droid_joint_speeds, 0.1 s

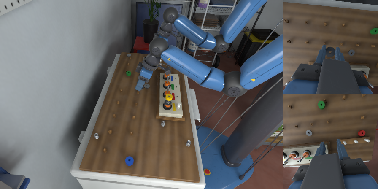R joints -4 11 111 0 -108 0, 527 -186 160, 24 2 -97, 6 -100 0, 39. L joints -17 20 92 -4 -92 10, 599 68 131, 33 -4 -94, -12 -99 0, 32. Torso joints 775. Base. Camera 541 684 654, 5 -72 -69, -100 -10 2

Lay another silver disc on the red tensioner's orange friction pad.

[0.00, 0.00, 0.00, 0.00, 0.00, 0.00, 0.58, -0.27, -0.47, 0.80, -0.09, -0.36, 0.22, 0.70, 0.000, 0.000, 0.000, 0.00]
